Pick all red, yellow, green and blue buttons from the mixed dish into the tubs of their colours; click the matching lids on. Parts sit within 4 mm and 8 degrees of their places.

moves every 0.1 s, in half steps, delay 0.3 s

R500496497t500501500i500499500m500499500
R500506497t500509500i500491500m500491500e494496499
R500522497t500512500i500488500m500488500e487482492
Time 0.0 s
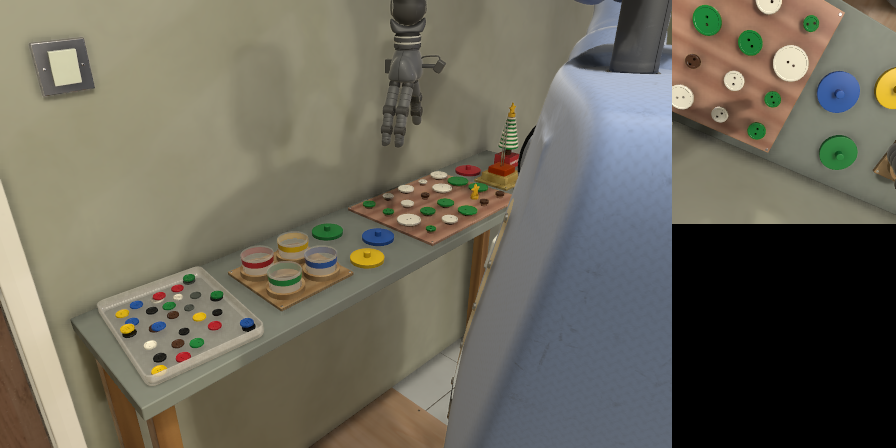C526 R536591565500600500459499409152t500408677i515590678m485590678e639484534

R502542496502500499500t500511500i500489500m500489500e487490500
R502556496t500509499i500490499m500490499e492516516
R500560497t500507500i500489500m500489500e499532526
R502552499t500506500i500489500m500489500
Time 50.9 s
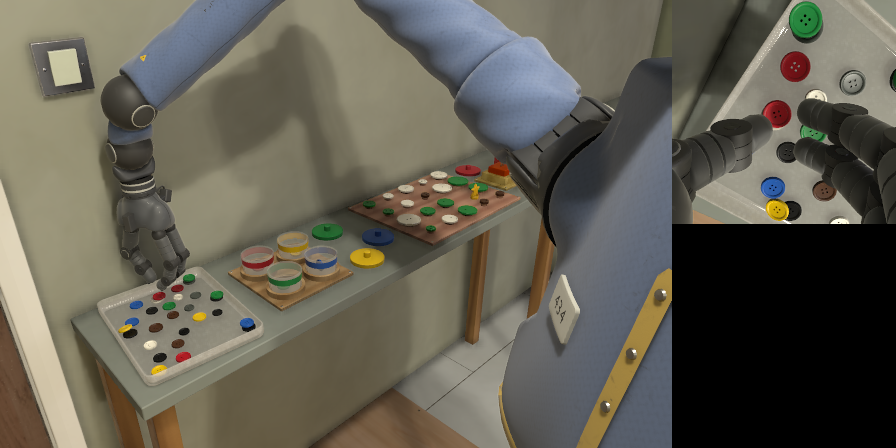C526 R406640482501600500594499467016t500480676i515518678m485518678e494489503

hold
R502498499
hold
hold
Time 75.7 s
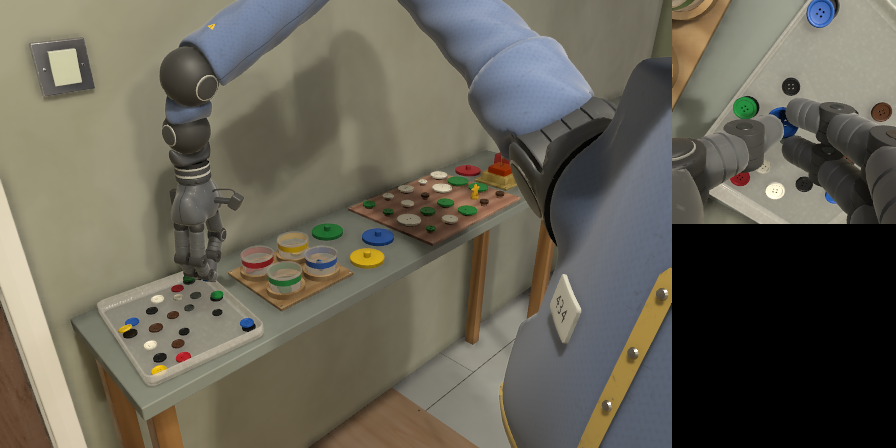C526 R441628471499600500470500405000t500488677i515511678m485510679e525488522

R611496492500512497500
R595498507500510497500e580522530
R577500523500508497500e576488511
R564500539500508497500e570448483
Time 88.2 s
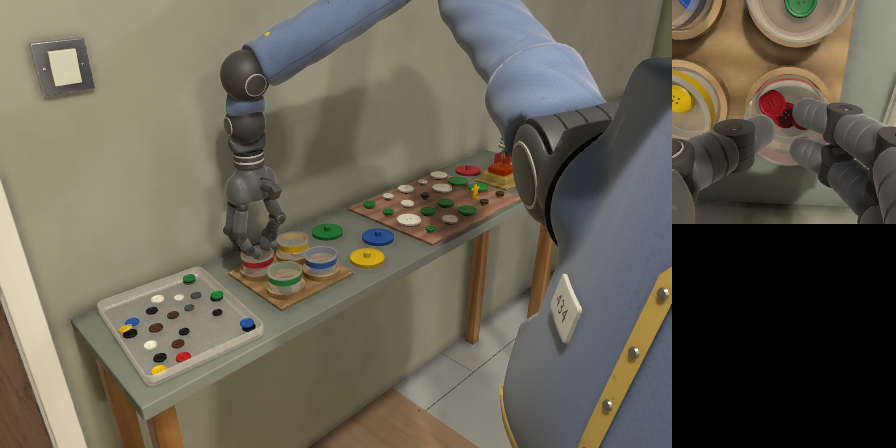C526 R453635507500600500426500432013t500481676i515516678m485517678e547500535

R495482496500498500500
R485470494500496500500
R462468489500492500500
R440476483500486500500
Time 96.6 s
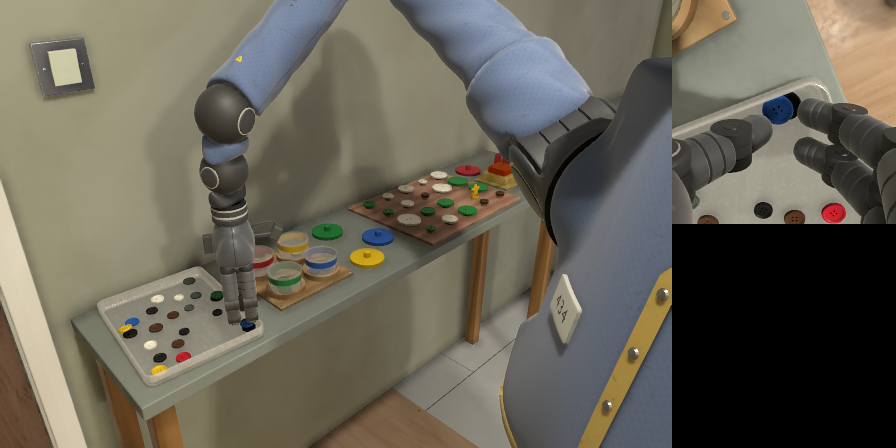C526 R452641457500600500522500403016t500480676i515519678m485518678e515488517

R503512500t500504500i500495500
R503504498t500504500i500495500m500495500
Rt500504500i500495500m500495500
Rt500504500i500495500m500495500
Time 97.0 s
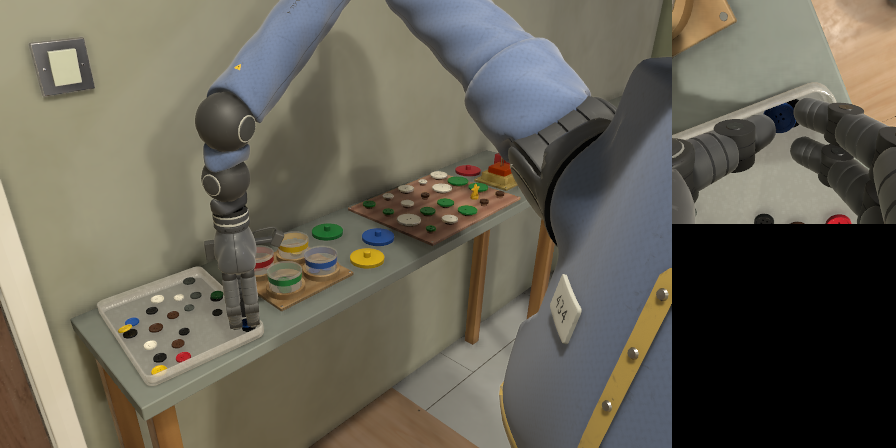C526 R452645458501600500522500403009t500483676i515515678m485515678e513490518

Rt500504501i500494500m500495500
Rt500499500i500498499m500499500
R502494499t500502499i500496498m500499499
R502486499t500505497i500494497m500497498
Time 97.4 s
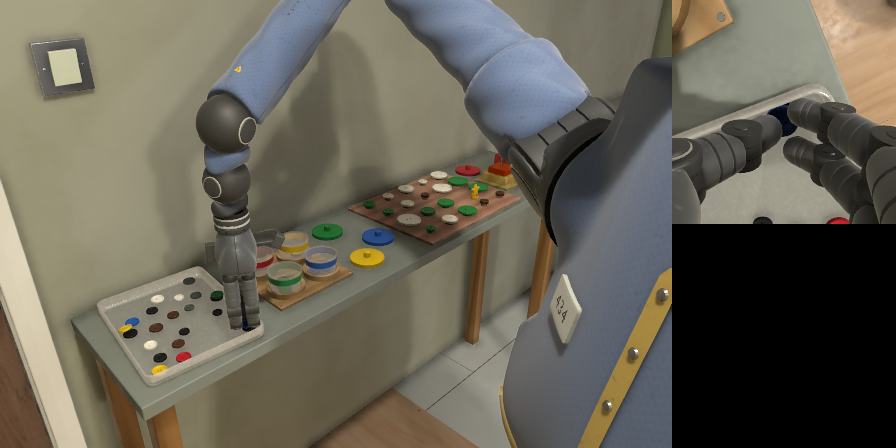C526 R453645457500600500522500403001t500487676i515512679m485510678e513491518

R502472499t500508497i500493497m500495498
R500456497t500506498i500494498m500496499
R502448496
R500462497
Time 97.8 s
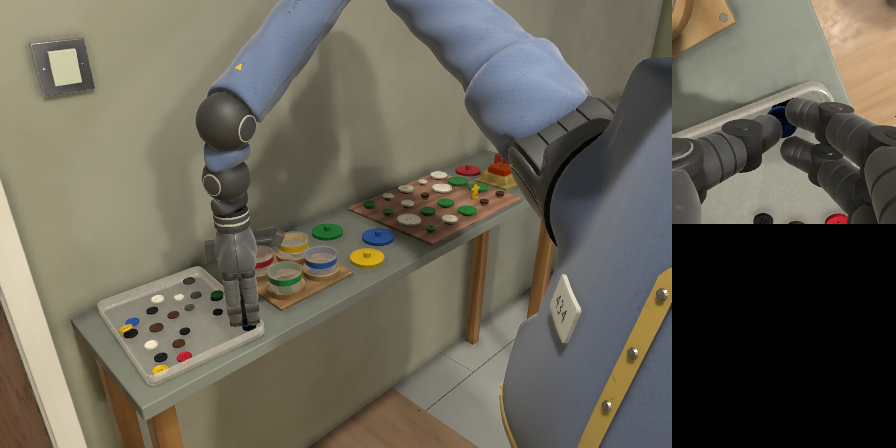C526 R453643458500600500522500403000t500487677i515510678m485508678e515489518

R502484499
hold
hold
hold
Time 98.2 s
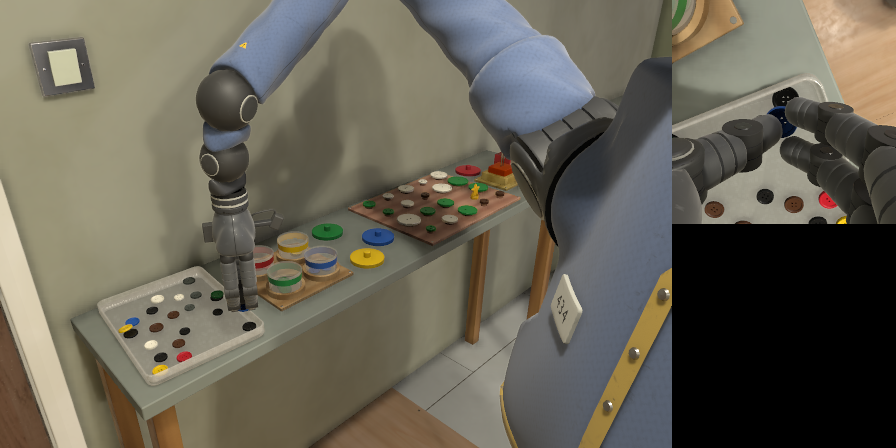C526 R453636457500600500522500403000t500487677i515510678m485508678e518486517

hold
R516486505i500495498
R535474517t500505498m500497499
R557472530
R571478539
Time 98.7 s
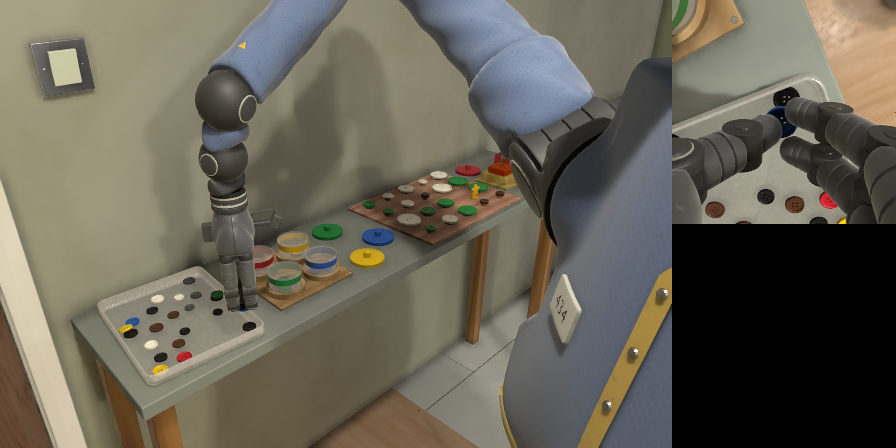C526 R453636458500600500522500403000t500487677i515510678m485508678e520486518

R574486542
R571492542502498499500t500506498e585516534
R571494542e577474503
R573494548e573426468
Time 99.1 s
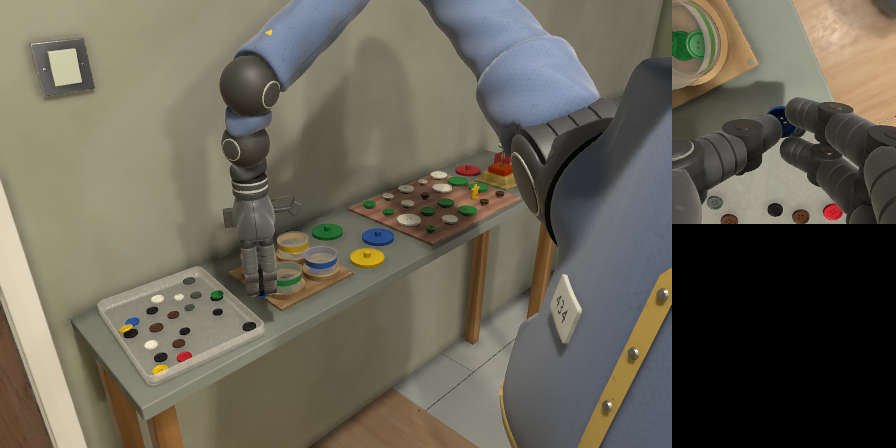C526 R463632464500600499522499403000t500487677i515510678m485508678e533488525

R568492562502498499500e575420460
R554492577e577456480
R537496590t500505498e570488500
R520502597e554502505
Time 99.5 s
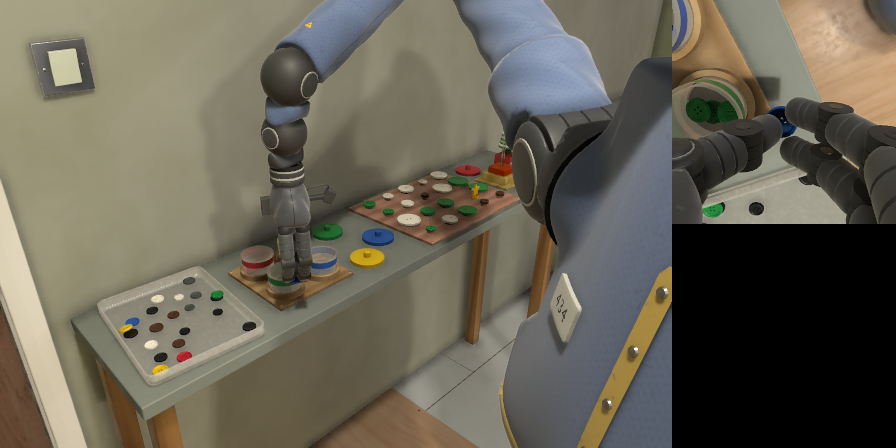C526 R479631475500600500523500403000t500487677i515510679m485508678e554478524

R509506593502498499500t500506497
R506512578
R505518556
R504522532
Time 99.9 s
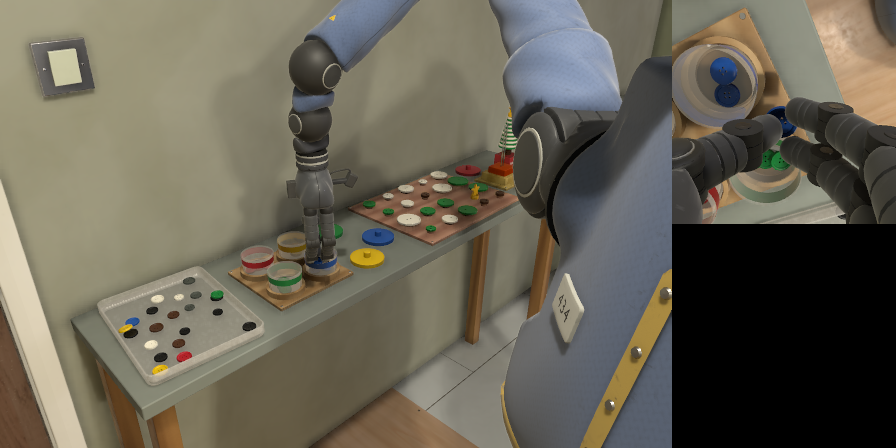C526 R485631494500600499524499403000t500487677i515510678m485508678e567477524

R504516515t500505498i500496498m500498499
Rt500500499i500500499m500502499
Rt500495500i500506500m500508500
R500494497t500493500i500508500m500510500
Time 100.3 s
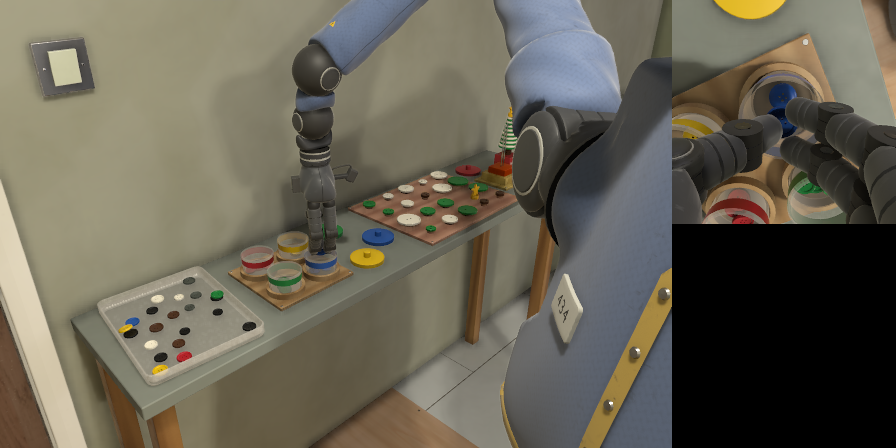C526 R486634504500600499525499403000t500487677i515510679m485508678e569479525

Ri500508500
hold
Ri500502500
R499492496
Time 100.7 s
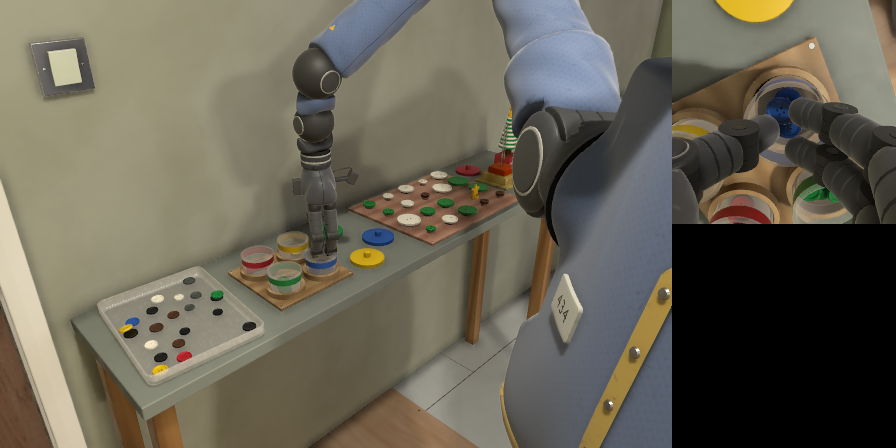C526 R486635505500600500525500403008t500484676i515514678m485514678e568479526

R492480493
R478472487
R457472479e466498498
R437478469500498500500e443506500
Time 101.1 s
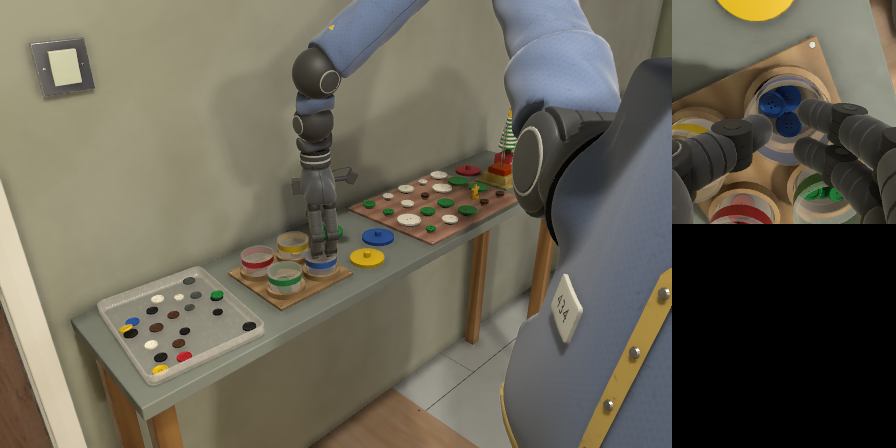C526 R486635505500600500525500403016t500480677i515519678m485518678e568479525

R420488462e425514503
R412496458e415520503
R412500458e410518497
R413500457
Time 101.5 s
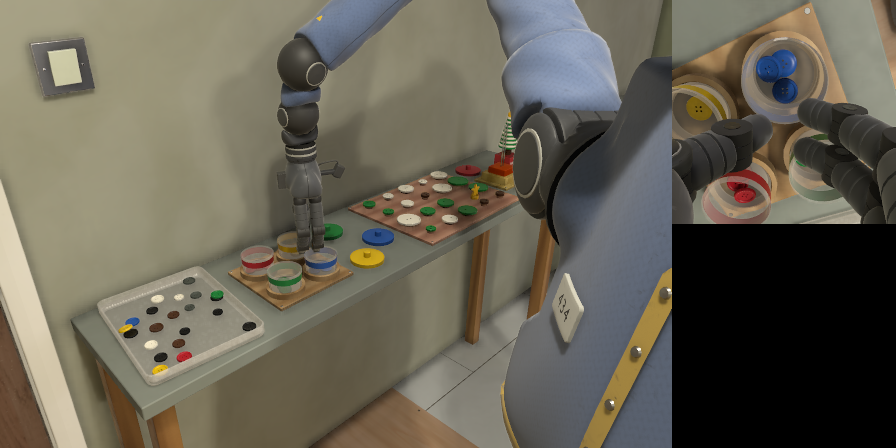C526 R477630501500600500525500403016t500480677i515519678m485518678e562478524

R413504457500498503500
R412508458
R415516459
R423522463
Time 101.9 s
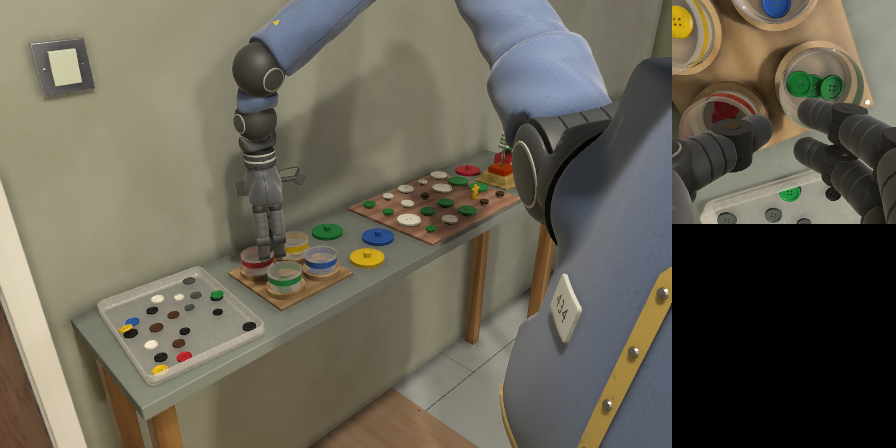C526 R459631493501600500526500403016t500480677i515519678m485518678e542480522

R437532469498498501500
R454534479
R479530488
R494520495
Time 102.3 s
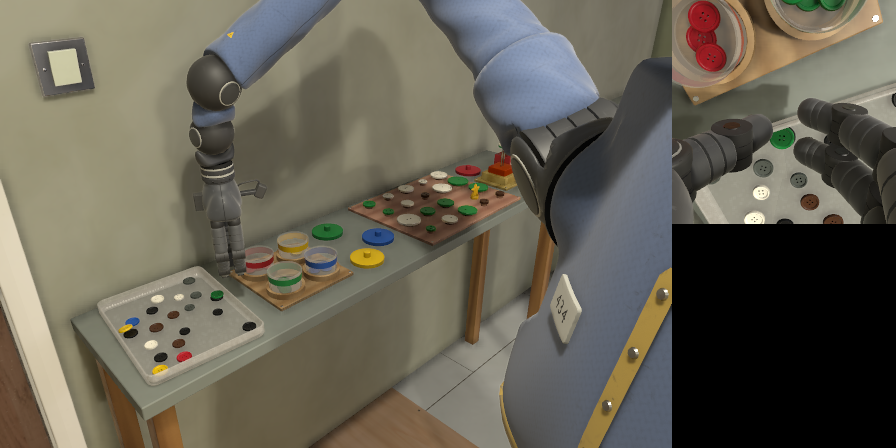C526 R441634484501600500527500404016t500480677i515519678m485518678e523482517

hold
hold
R502496499501500502500
hold
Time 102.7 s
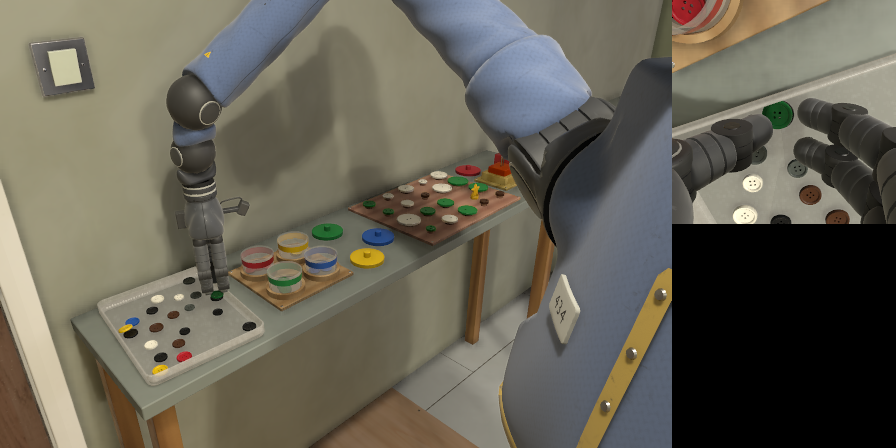C526 R434641481501600500528499404016t500480677i515519678m485518678e514486515

hold
R499506498500506500500e489506498
R494514499500510500500t500504500i500496500m500496500
R494518499t500505500i500495500m500495500
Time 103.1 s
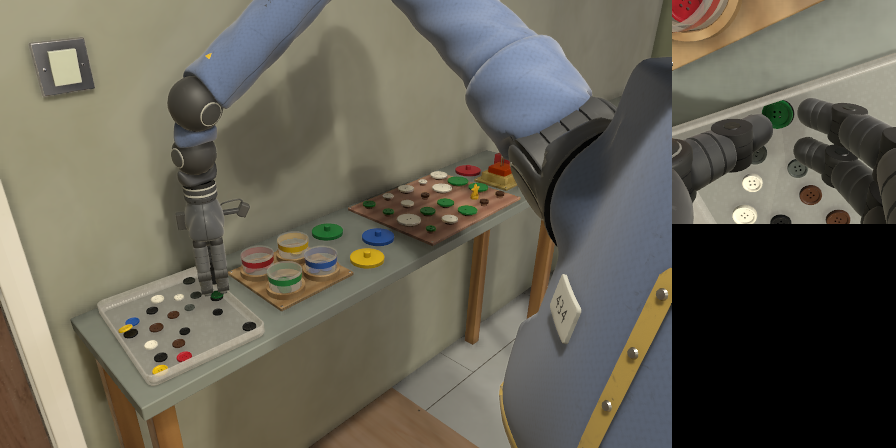C526 R434641481500600500528500404016t500480677i515519678m485518678e514486515

R499514498t500505500i500495500
Rt500505500i500495500m500495500
Rt500505500i500495500m500495500
Rt500499500i500495500m500495500
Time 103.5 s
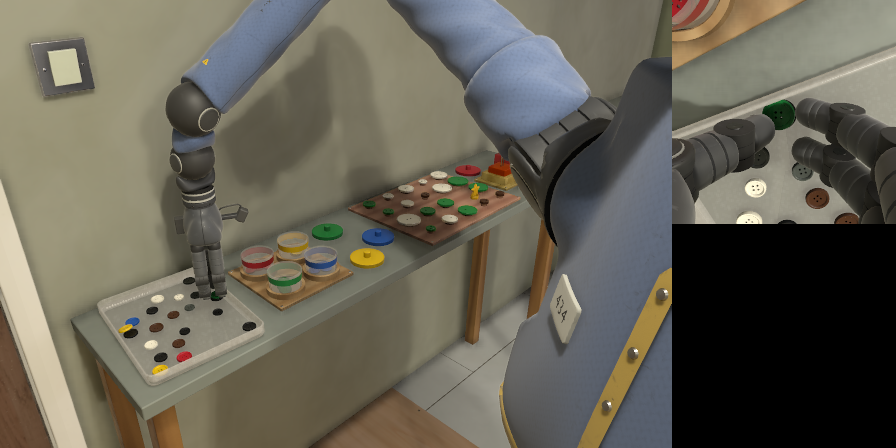C526 R433645482501600500523500403009t500484677i515515678m485515678e511488515

Ri500499500m500495500
Rt500503499i500497499m500499500
R502494499t500507498i500496498m500498499
R502484499t500510497i500494497m500497498
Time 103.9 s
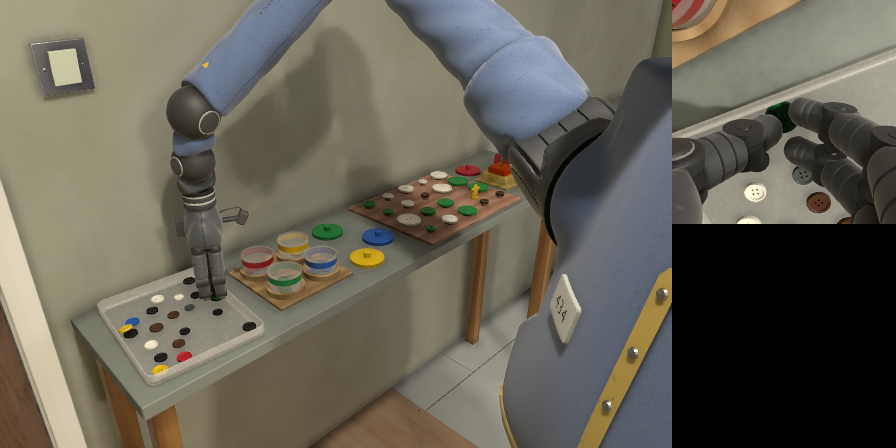C526 R433645482500600500523500403002t500486677i515512679m485510678e511488515

R503472498i500493497
R509456498
R516448501
R513462500
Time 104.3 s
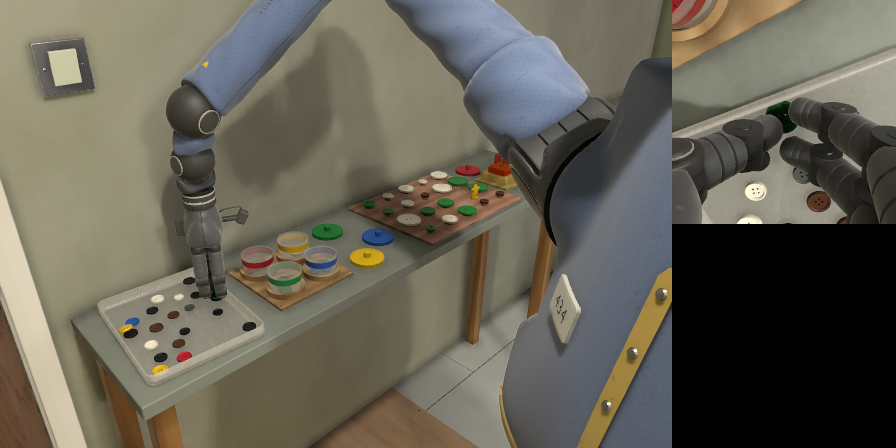C526 R433644482500600500523500403000t500489676i515514679m485507677e512486515

hold
R502498499
hold
hold
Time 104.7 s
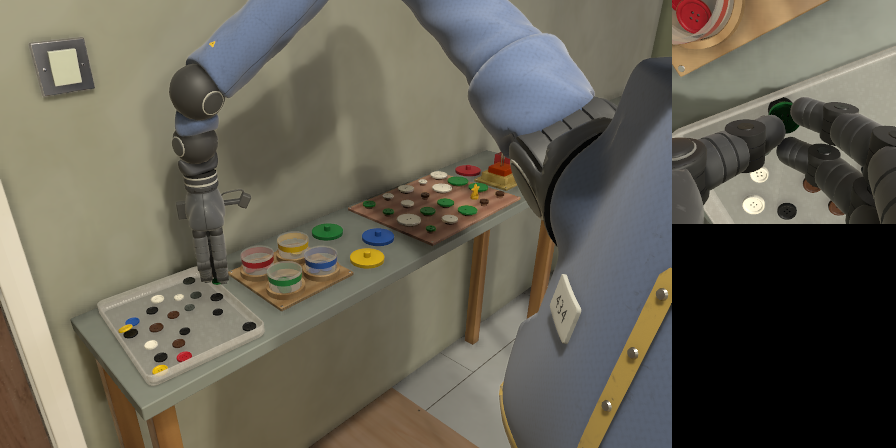C526 R435636482500600500523500403000t500489676i515514679m485506676e517483515

hold
R503496498
R503496498
hold
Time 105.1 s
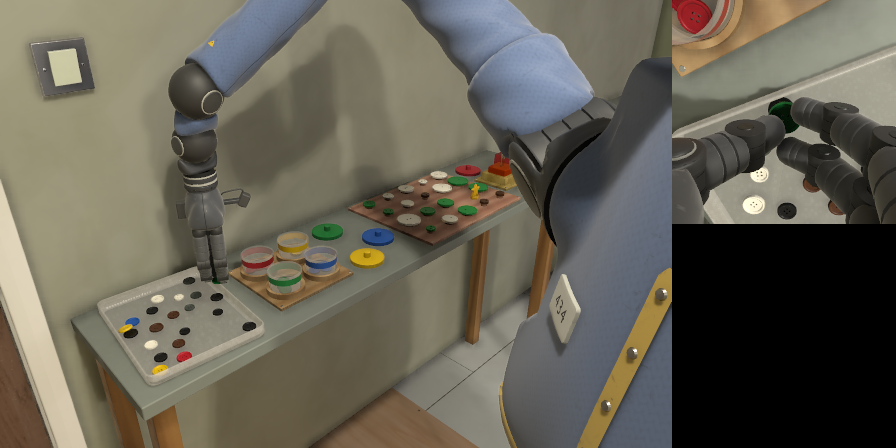C526 R435636482500600500523500403000t500489676i515514679m485506676e517483515

hold
R510484500500494500500t500506498
R518474501500484500500t500505498i500492497m500501500
R534470505500472500500
R549474509500466500500
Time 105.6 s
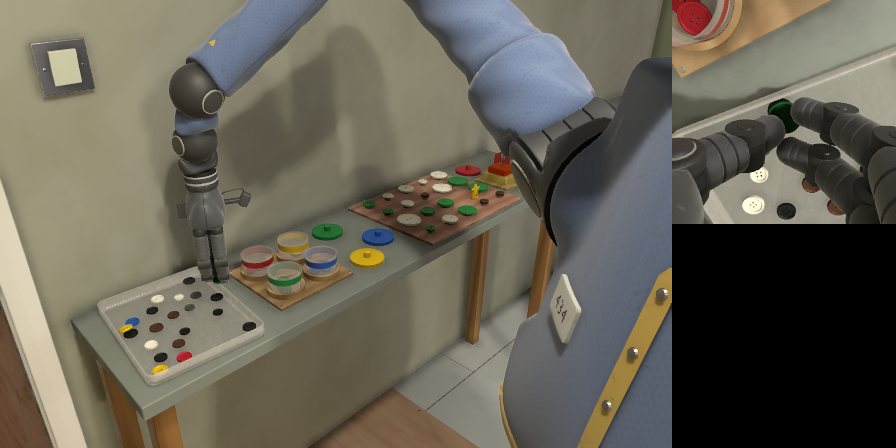C526 R435636482500600500524500403000t500489676i515514679m485506676e518482515

R562482509500462500500t500504498i500493497
R566488511500462500500m500501500
R566494511502462499500e548490511
R567498510502462499500e546490508
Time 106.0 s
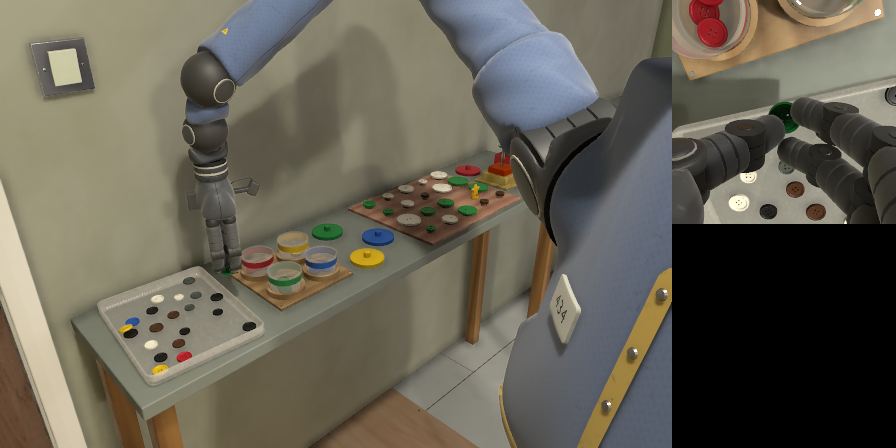C526 R443631484500600500543500410000t500489676i515514679m485506676e528479517

R567502510502460499500e546494508
R566506511500460500500e546498511
R556512508499462498500e533502511
R542516506502464499500e517506510
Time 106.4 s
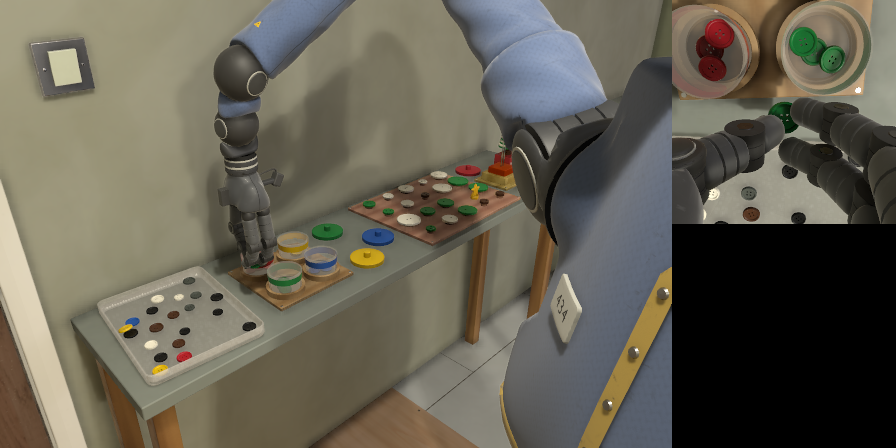C526 R457630486500600500566500425000t500489676i515514679m485507676e540477519

R525518504502470499500e503510508
R516514501502478499500t500504498
R507506500500488500500t500501499i500496498m500503501
R502498499500496500500t500495500i500501499m500508502
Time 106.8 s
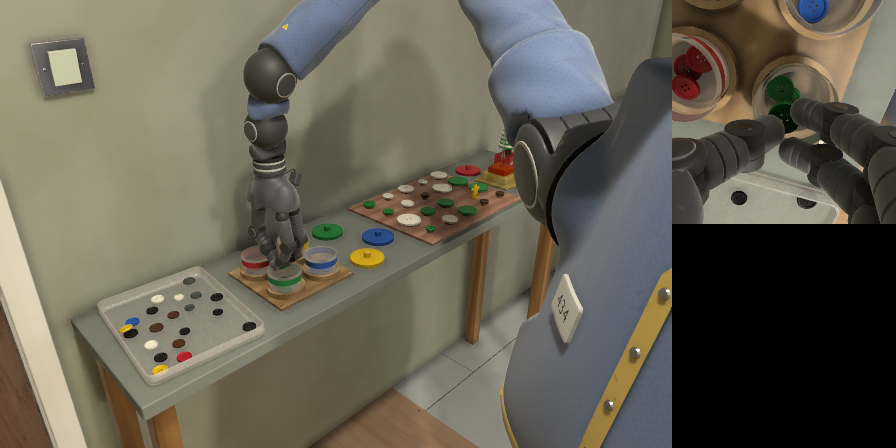C526 R467634488500600500584500446000t500489676i515514679m485507676e545477521

Rt500492500i500504499m500511502
Rt500492500i500506499m500509501
Ri500505500
hold
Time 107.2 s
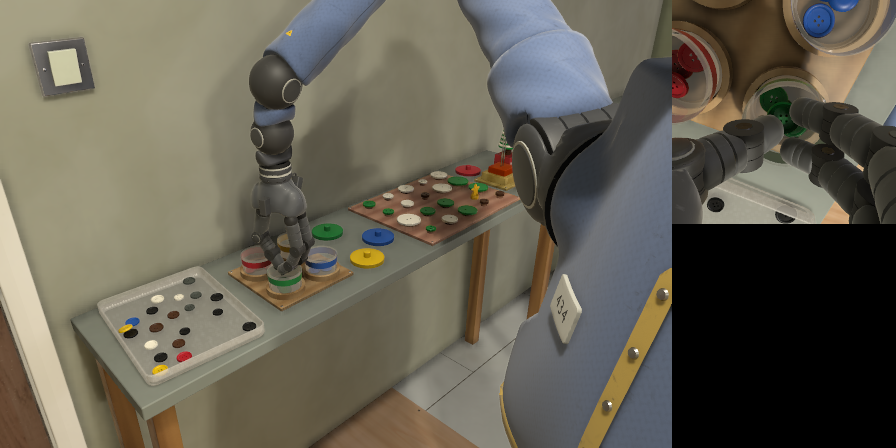C526 R468635489500600500588500452001t500488676i515513678m485510677e545477521

hold
hold
hold
R500498497
hold
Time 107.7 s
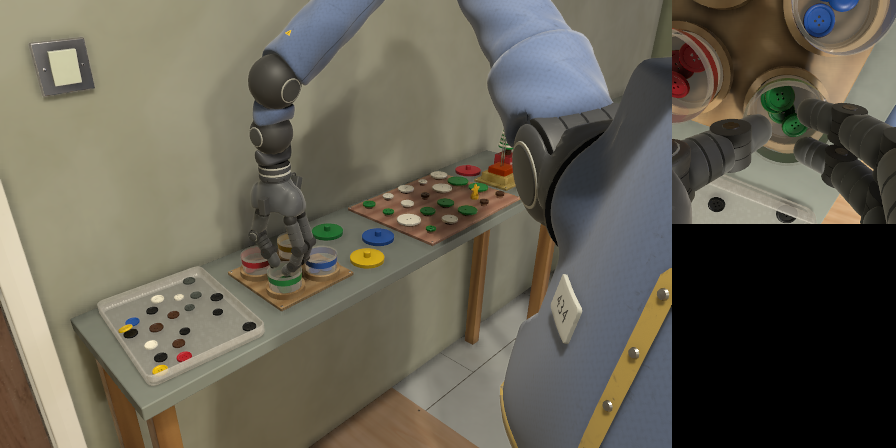C526 R468635489500600500588500452016t500480676i515519678m485519678e545477521

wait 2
R494484495500498500500
R481472492500496500500
R458470484500486500500
R437476475500474500500
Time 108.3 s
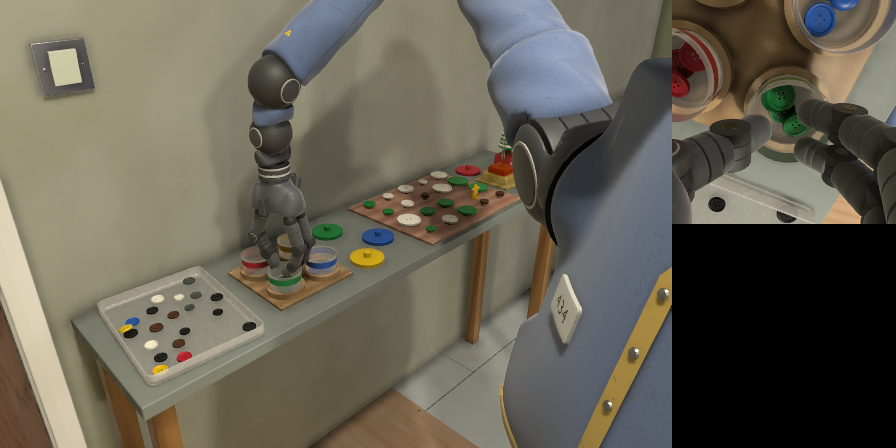C526 R468635489500600500588500452016t500480676i515519678m485519678e544477521

R416484468500468500500
R405492463500468500500e407494462
R400496462500468500500e404502462
R400498462500468503500e415528483
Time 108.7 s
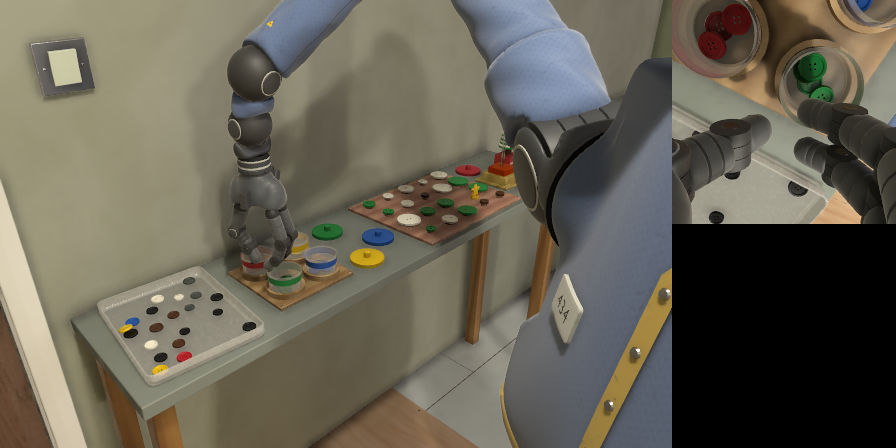C526 R455630484501600500594499467016t500480676i515519678m485519678e534474515

R401500464500468503500e420534487
R402502466500468503500e419538485
R400504462500468503500e419544485
R403506463498470501500e423556490
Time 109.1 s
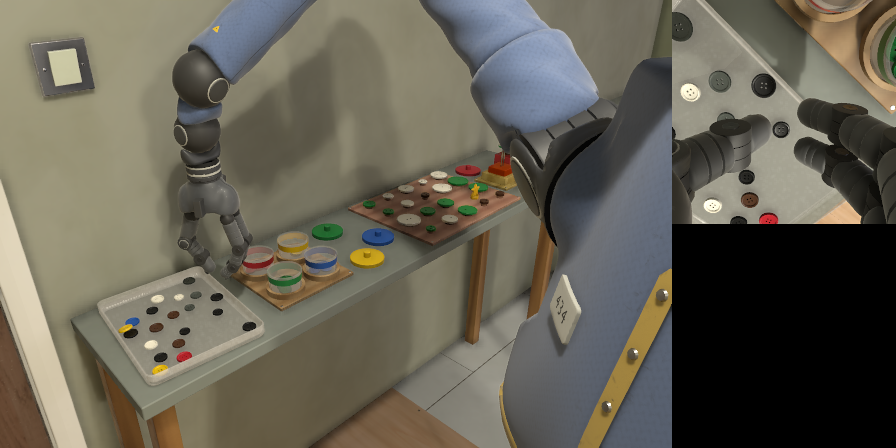C526 R436630477501600500599499486016t500480676i515519678m485519678e519475509

R403512463498468501500e420550480
R407518465501468502500e420554480
R420524470500468503500e427546475
R438532477500470503500e439536471
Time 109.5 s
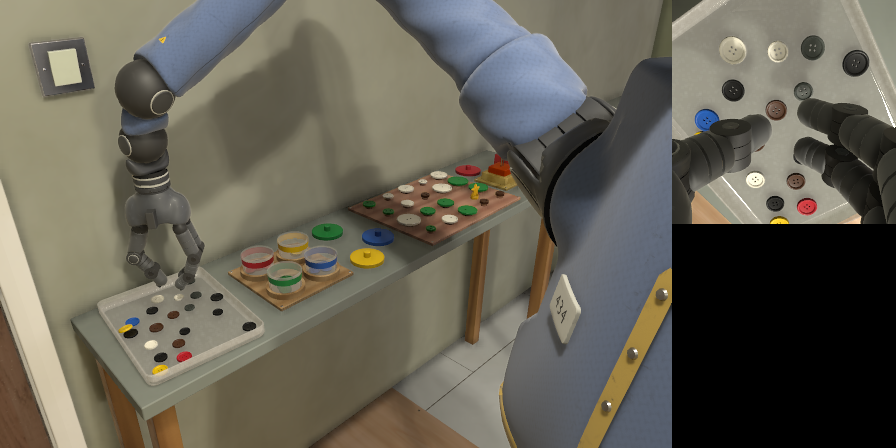C526 R412633469501600500599499513016t500480676i515519678m485519678e498485503

R462530486500480503500e456524478
R483524490e473522490
R496512498500498503500
hold
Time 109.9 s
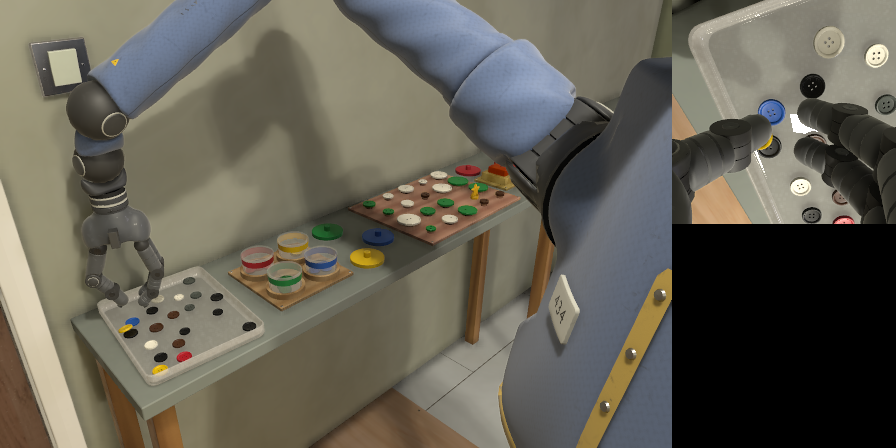C526 R398639464501600500595499532017t500480676i515519678m485519678e485491497

hold
hold
R504510495500506500500
R507524492500510500500t500503500i500496500m500496500
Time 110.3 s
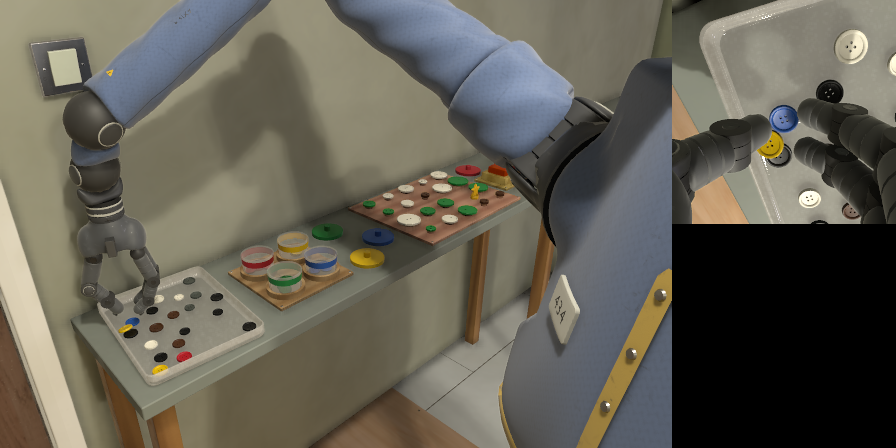C526 R397641464500600500594500533017t500480676i515519678m485519678e484492497

R505526494t500504500i500495500m500495500
R503516498501504502500t500504500m500495500
R502504499t500504500i500495500m500495500
Rt500504500i500495500m500495500
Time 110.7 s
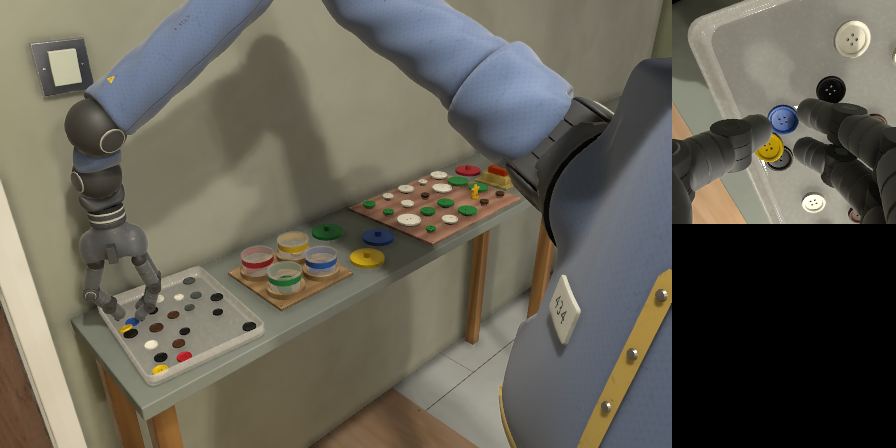C526 R398646463501600500596500529012t500482676i515516678m485516678e483495497

Rt500504500i500495500m500495500
R502494499t500504500i500495500m500495500
R502484499t500504500i500496500m500496500
R503470498t500501500i500499500m500499500
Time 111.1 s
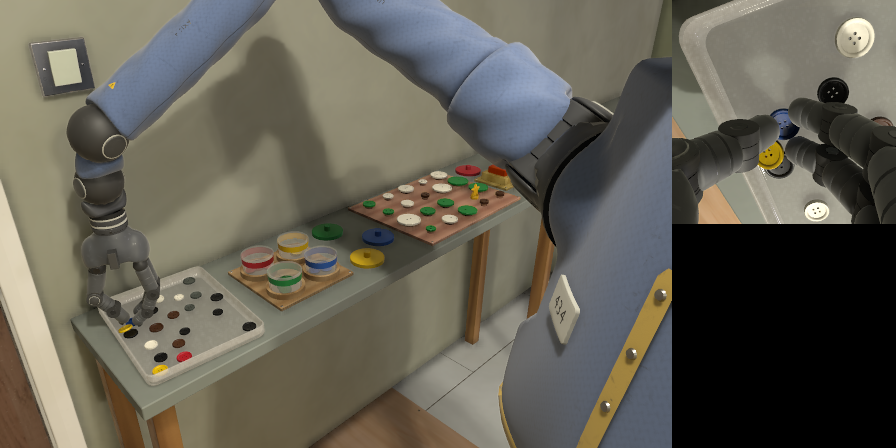C526 R398647463500600500596500528002t500486676i515511678m485511678e482495498

R508450501t500503498i500497498m500497498
R514440502t500506497i500495497m500495497
R512456503t500508496i500494497m500494497
R507482500
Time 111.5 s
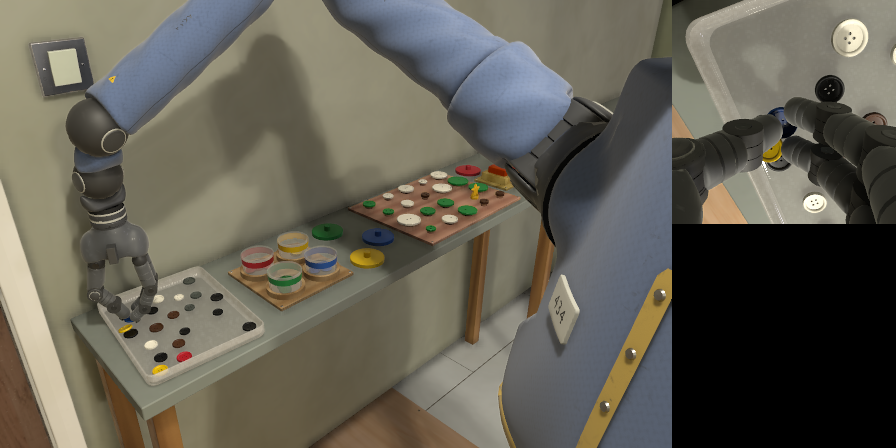C526 R398643463500600500596500528000t500487677i515509679m485509679e483494498

hold
hold
R519482498t500507497i500495498
R540468500500498500500m500495498
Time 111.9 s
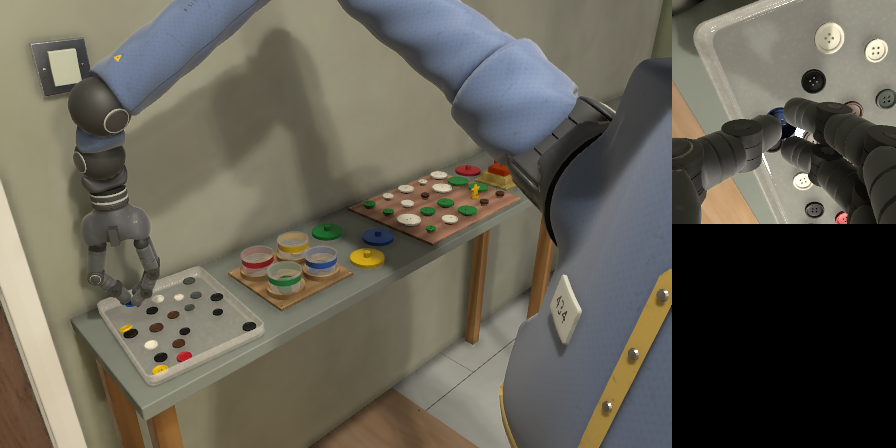C526 R400636464500600500596500528000t500487677i515509678m485509678e488489498

R567464503500496500500t500506497i500496498e551488535
R587472503500494500500m500496498e561494545
R601482505500494500500
R605486504500494497500t500505498
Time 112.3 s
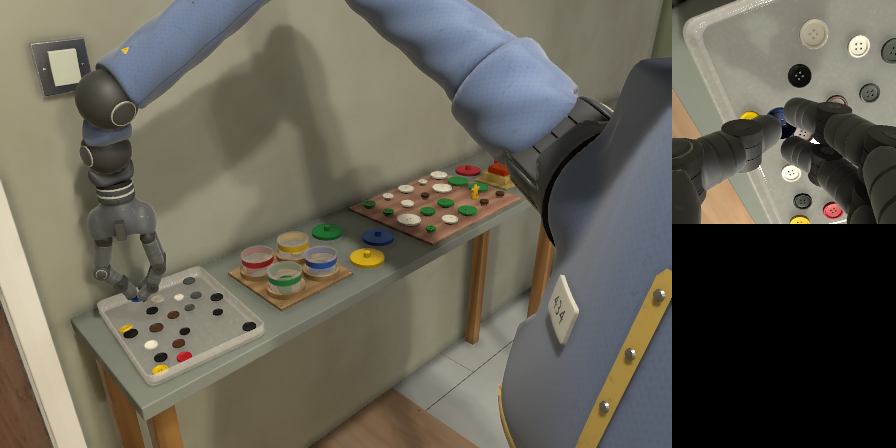C526 R407632464500600500596500529000t500487677i515509678m485509678e495486502

R610488503500494497500
R610488503500492497500
R608492504500492497500
R608494504500494497500
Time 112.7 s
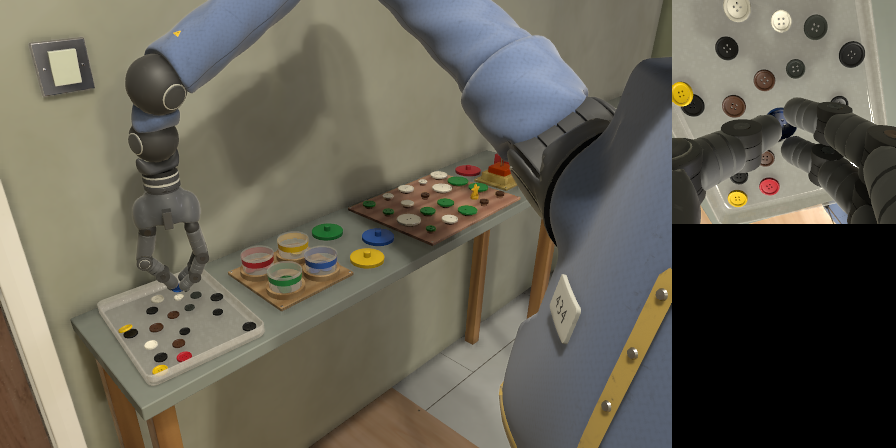C526 R428629465499600500594501534000t500487676i515509678m485509678e511485513

R608494504502494499500i500497499
R608494504502494499500
R604496505500494497500
R600498508500494497500
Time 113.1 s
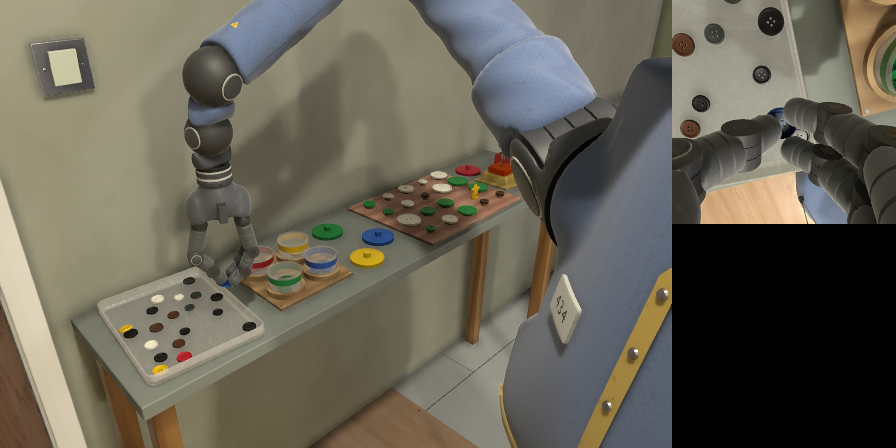C526 R451628467499600500592500538000t500487676i515509678m485509678e528487522

R588498517500494497500
R577498527500494497500e578492512
R568498542500494497500e574458490
R552498563502494499500e577464490
